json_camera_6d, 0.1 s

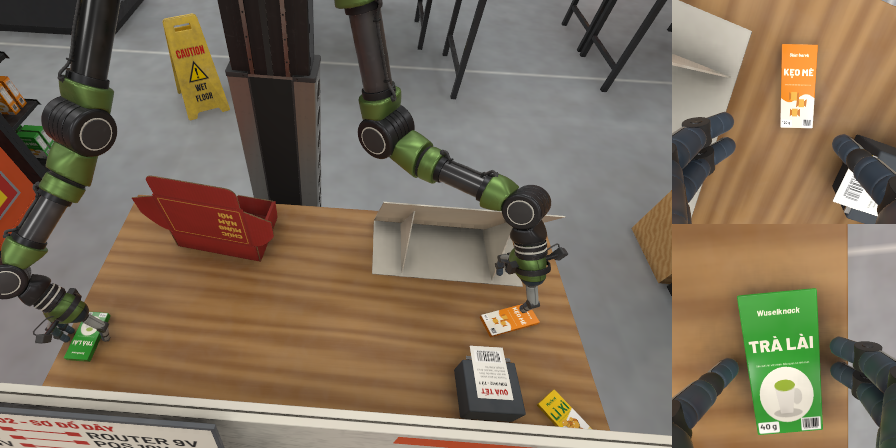R -615 273 953, -5 71 71, -100 -8 1, 76, tips 0 -47 146, 12 46 146, -12 46 147. L 414 148 899, 12 56 82, 20 79 -58, 81, tips 0 50 146, 12 -49 147, -12 -48 147. Base. Camera 955, 2 -61 -80
{"right": {"position": [-0.615, 0.273, 0.953], "rotation": [-0.061, 0.703, -0.708, -0.997, -0.079, 0.007], "gripper": 0.076, "thumb": [0.000, -0.047, 0.146], "index": [0.012, 0.046, 0.146], "middle": [-0.012, 0.046, 0.147]}, "left": {"position": [0.414, 0.148, 0.899], "rotation": [0.973, -0.232, 0.014, 0.197, 0.793, -0.577], "gripper": 0.081, "thumb": [0.000, 0.050, 0.146], "index": [0.012, -0.049, 0.147], "middle": [-0.012, -0.048, 0.147]}, "base": [0.000, 0.000, 0.000]}

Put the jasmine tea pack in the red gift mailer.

{"right": {"position": [-0.614, 0.273, 0.954], "rotation": [-0.060, 0.702, -0.709, -0.997, -0.072, 0.013], "gripper": 0.077, "thumb": [0.000, -0.048, 0.145], "index": [0.012, 0.046, 0.146], "middle": [-0.012, 0.048, 0.147]}, "left": {"position": [0.458, 0.175, 0.914], "rotation": [0.958, -0.280, 0.062, 0.265, 0.781, -0.565], "gripper": 0.082, "thumb": [0.000, 0.050, 0.146], "index": [0.012, -0.049, 0.147], "middle": [-0.012, -0.049, 0.147]}, "base": [0.000, 0.000, 0.000]}
